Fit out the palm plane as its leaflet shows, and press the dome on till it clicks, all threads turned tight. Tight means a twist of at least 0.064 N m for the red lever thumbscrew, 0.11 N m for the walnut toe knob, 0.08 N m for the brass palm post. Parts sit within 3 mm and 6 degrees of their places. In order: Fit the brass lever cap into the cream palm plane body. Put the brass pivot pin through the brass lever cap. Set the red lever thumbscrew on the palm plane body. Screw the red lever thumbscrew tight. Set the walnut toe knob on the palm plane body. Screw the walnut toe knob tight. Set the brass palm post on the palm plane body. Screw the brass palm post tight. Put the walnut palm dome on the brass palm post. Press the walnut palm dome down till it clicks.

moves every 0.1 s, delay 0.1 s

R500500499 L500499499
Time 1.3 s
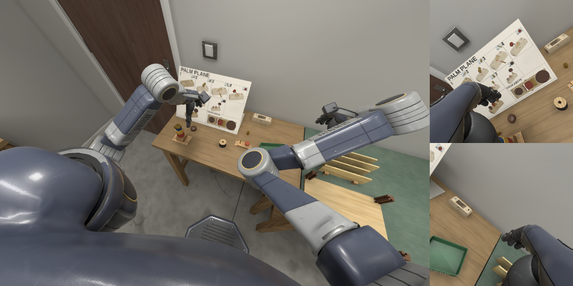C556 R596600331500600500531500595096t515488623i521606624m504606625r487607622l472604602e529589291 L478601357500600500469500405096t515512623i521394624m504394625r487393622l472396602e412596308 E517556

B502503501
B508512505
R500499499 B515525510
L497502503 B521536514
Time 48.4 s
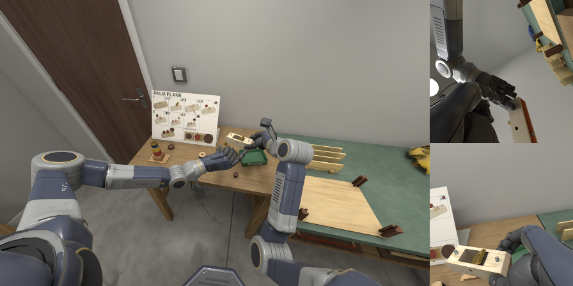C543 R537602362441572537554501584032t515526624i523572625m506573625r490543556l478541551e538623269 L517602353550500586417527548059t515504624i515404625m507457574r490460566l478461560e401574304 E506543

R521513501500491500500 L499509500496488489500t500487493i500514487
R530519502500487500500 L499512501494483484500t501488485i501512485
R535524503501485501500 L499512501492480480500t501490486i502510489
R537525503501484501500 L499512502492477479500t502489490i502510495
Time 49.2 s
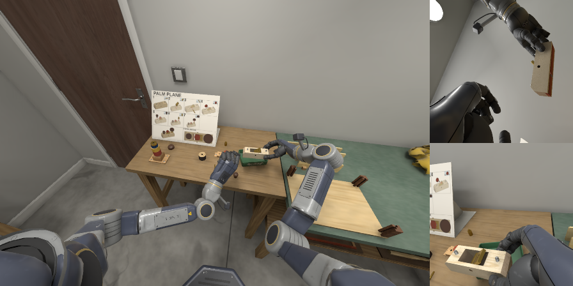C543 R561620363431572512517501598032t515526624i523572625m506573625r490543556l478541551e552620277 L512613357494510599436576489014t517474607i517435608m507457574r490460566l478461560e422619283 E506543

R505503499 L497512503492477479500
L496512503491477479500t499505500e548510502
L496511504491477478500t499502499i500504498m500500498r500500498l501500498e546500513
L497509505492477478500t500499500i499500500m500500501r499500500l501500500e546493518
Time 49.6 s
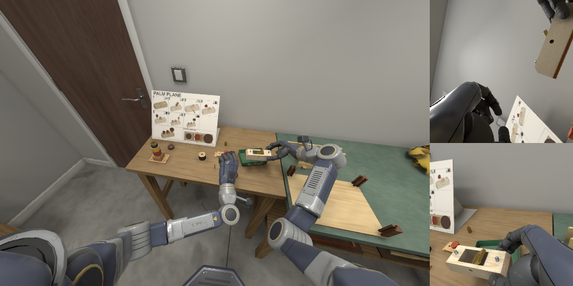C543 R562621363431572510515501599032t515526624i523572625m506573625r490543556l478541551e553620278 L509621359464533587478588457010t517473606i518438607m507457573r490460565l479461559e443625282 E506543

L497509505492477478500t500498499i500502499m499500500l500500499
L496509505492477478500t501498500i500498501m500500501r500500501l500500501
L496509505491477479500i500501500
L495508506491477478500t501498501i500499501
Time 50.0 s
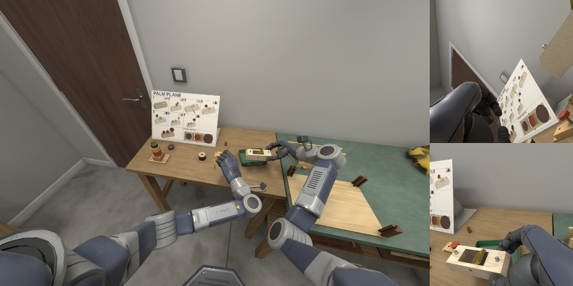C543 R562621363431572510515501599032t515526624i523572625m506573625r490543556l478541551e552620278 L507626360452555569518583447008t518470606i518438607m507457574r490460566l479461559e461620288 E506543

L494509506491476478500t500499500
L493510506491477479500
L493510506491477479500
L492510506491477478500
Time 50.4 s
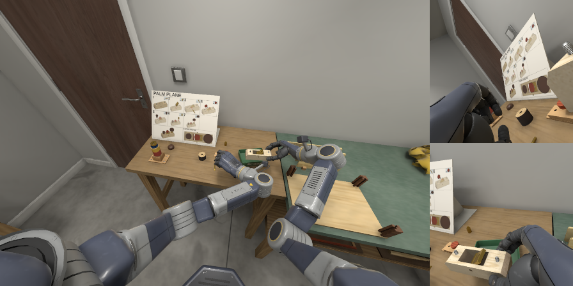C543 R562621363431572510515501599032t515526624i523572625m506573625r490543556l478541551e552620278 L505632362454578542561562451007t518469606i518437608m507457574r490460566l479461560e475612292 E506543

L492510506491477478500
L491511506491477478500
L491511505491477478500
L491512505492478479500
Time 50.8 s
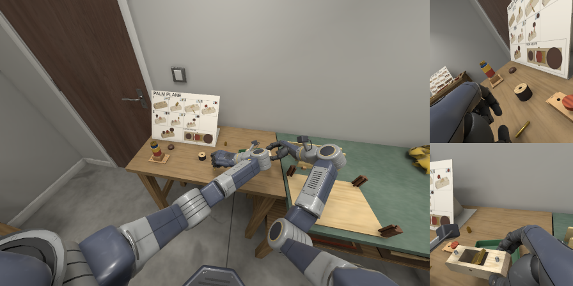C543 R562621363431572510515501599032t515526624i523572625m506573625r490543556l478541551e552620278 L502638364473595516591530473007t518469606i518437608m507457574r490460566l479461560e482603297 E506543

L490512505492479480500
R499499499 L490511504493481482500
L493509503495487487500
L495506502497492492500
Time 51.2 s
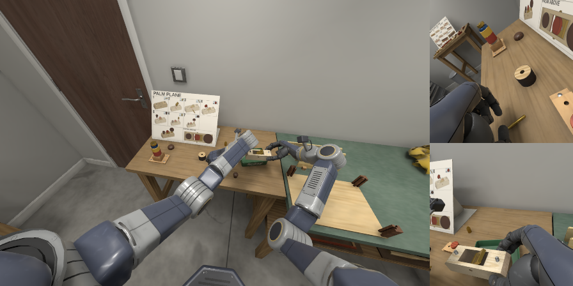C543 R562622363431572510515501599032t515526624i523572625m506573625r490543556l478541551e553620277 L500644366497600501600503498007t518469606i518437608m507457574r490460566l479461560e483596301 E506543

L496502500499496496500
hold
hold
hold
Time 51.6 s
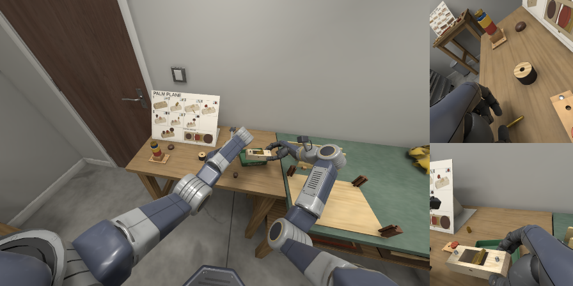C543 R562622363431572510515501599032t515526624i523572625m506573625r490543556l478541551e552620277 L500645366500600500600500501007t518469606i518437608m507457574r490460566l479461560e482596302 E506543

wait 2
L498499498
hold
L498499499
L498499499
R499499500
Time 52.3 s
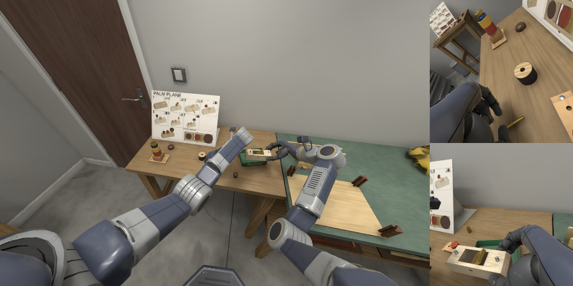C543 R562622363431572510515501599032t515526624i523572625m506573625r490543556l478541551e552620278 L499645366500600500600500501007t518469606i518437608m507457574r490460566l479461560e482596302 E506543

Li500501499
R499498499 L499502499t500499501i500501500
L498506499t500499500
L498512499
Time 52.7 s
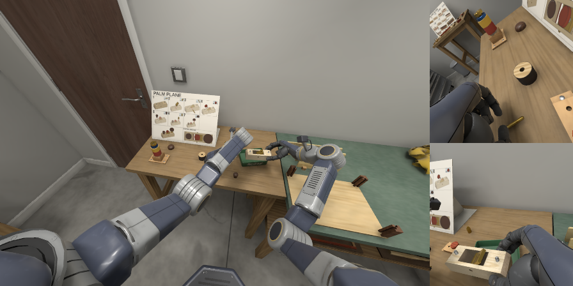C543 R562621363431572510515501599032t515526624i523572625m506573625r490543556l478541551e552620278 L499646366500600500600500501006t518469607i518438608m507457574r490460566l479461560e482596302 E506543

L498516498
L498515498
L498513499
L499508499500499499500
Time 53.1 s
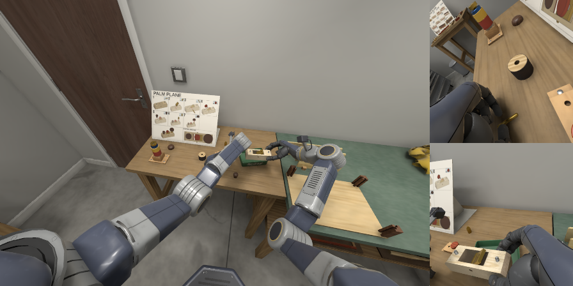C543 R562621363431572510515501599032t515526624i523572625m506573625r490543556l478541551e552620278 L499653366500600500600500501006t518468606i518438608m507457574r490460566l479461560e482597302 E506543

L499504498t500496500i501504500
R499499499 L499503498500500500500i501505500
L499503499499501500500t500496500i500505500
Li500504501
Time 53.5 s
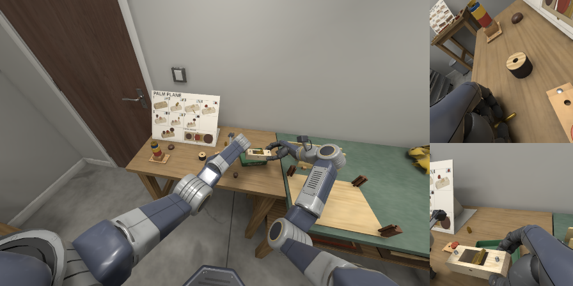C543 R562621364431572510515501599032t515526624i523572625m506573625r490543556l478541551e553620278 L499654367500600500600500502000t518465606i519442607m507457574r490460566l479461560e483595303 E506543

Lt500498500i500504501
hold
Lt500498500i500504501
Lt500497501i500504501
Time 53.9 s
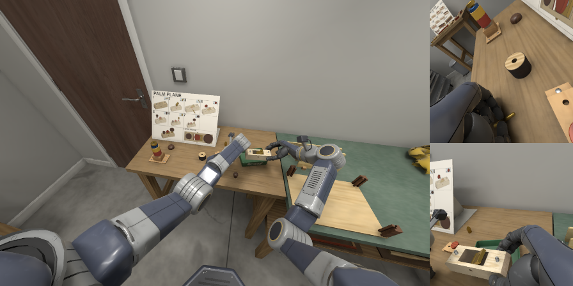C543 R562621364431572510515501599032t515526624i523572625m506573625r490543556l478541551e553620278 L499653367500600500600500502000t518463606i519446607m507457574r490460566l479461560e483595303 E506543

Lt500501499i500500501
Lt500499498i500502498m500500498r500500498l500500498
Lt500498498m500500497r500500497l501500497
Lt500497499i500503499m500500497
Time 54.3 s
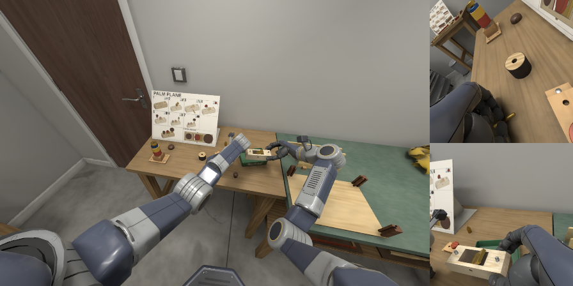C543 R562622364431572510515501599032t515526624i523572625m506573625r490543556l478541551e553620278 L499654367500600500600500501000t518463605i519446606m507457572r490460564l479461558e483595303 E506543

Lm500500497r500500497l501499497
L499502497m500500497r500500497
L499500497m500500497l500500498
L500496497500500499500m500500497r500500497l500500498
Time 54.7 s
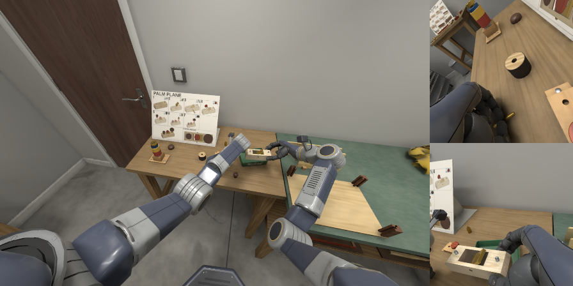C543 R562621364431572510515501599032t515526624i523572625m506573625r490543556l478541551e553620278 L499653367500600500600500501000t518463606i519446607m507457568r490460561l479460555e483596302 E506543

L503489496500500497500
L507481494500500493500t501497499i501503499m500500497r500499498l500499498
L516478490499501484500
L524479487498502475500
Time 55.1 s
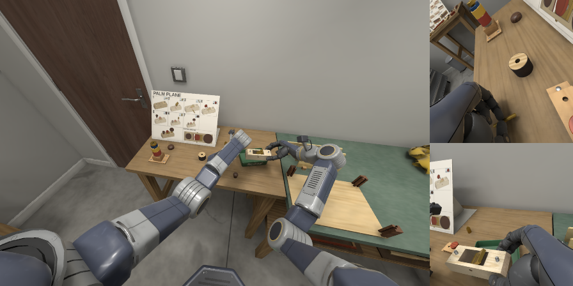C543 R562621363431572510515501599032t515526624i523572625m506573625r490543556l478541551e552620278 L504647364513599499599487501000t518462606i519446608m507457565r490459558l479460553e481600300 E506543

L529480485498502470500t500497499i500504498m500499499r499499499l500499499
L531481484498502467500
L532482484498502465500
L533482484498502465500
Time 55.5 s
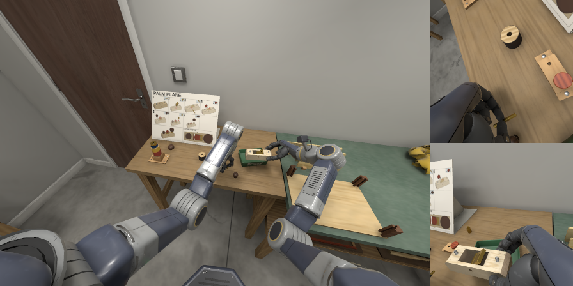C543 R562621363431572510515501599032t515526624i523572625m506573625r490543556l478541551e552620278 L519638357559581495581441499000t518462606i519447608m507456564r490458558l478459552e479608294 E506543

L533483484498502466500
L534484484499503465500e497514484
L534484484499502465500
L534484485498502466500
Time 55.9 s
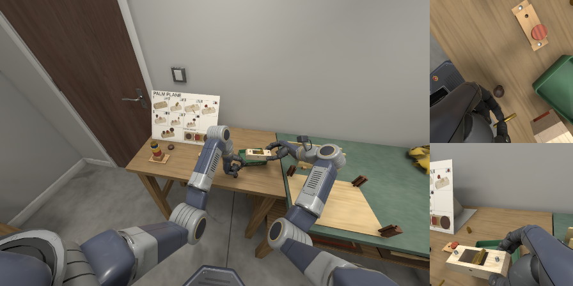C543 R562622364431572510515501599032t515526624i523572625m506573625r490543556l478541551e553620278 L536629350591541491541409499000t518462606i519447608m507456564r490458558l478459552e479614286 E506543

L533486488498502469500
L529488493499502474500
L520491501499501483500
L512495508499500491500
